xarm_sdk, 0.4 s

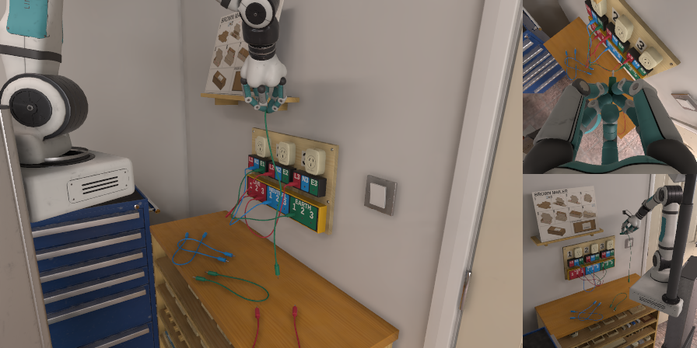R 463 -242 539, 51 25 -82, -33 -82 -46, 17, tips 0 -18 147, 18 -6 146, 9 6 144, 12 -17 93, -3 -3 141. Camera -250 -697 593, 81 53 -26, 55 -84 2
arm.set_servo_cartesian([463.2, -241.8, 539.5, -150.7, -19.6, -32.8])
arm.set_gripper_position(92)
arm.move_thumb(0.0, -17.9, 146.7)
arm.move_index(17.8, -5.7, 146.2)
arm.move_middle(8.9, 6.5, 144.3)
arm.move_ring(12.4, -16.7, 93.4)
arm.move_little(-2.7, -3.0, 140.8)

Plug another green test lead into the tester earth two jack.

arm.set_servo_cartesian([463.1, -241.8, 539.5, -150.7, -19.6, -32.8])
arm.set_gripper_position(79)
arm.move_thumb(0.0, -18.0, 146.7)
arm.move_index(16.7, -4.9, 146.7)
arm.move_middle(-5.2, -5.1, 132.4)
arm.move_ring(12.5, -16.8, 93.4)
arm.move_little(12.2, 4.4, 127.8)
